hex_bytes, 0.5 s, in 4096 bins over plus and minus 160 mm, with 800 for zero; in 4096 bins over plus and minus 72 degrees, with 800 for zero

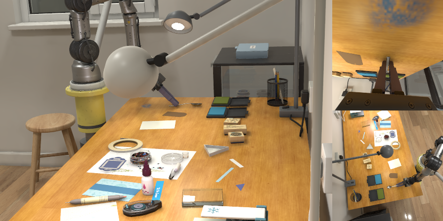R 4 587 2036, 66 74 -14, 20 0 98, 7. Camera 1351, -2 29 96, 100 6 0

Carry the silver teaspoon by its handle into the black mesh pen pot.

64482B72D8197F28C3F02
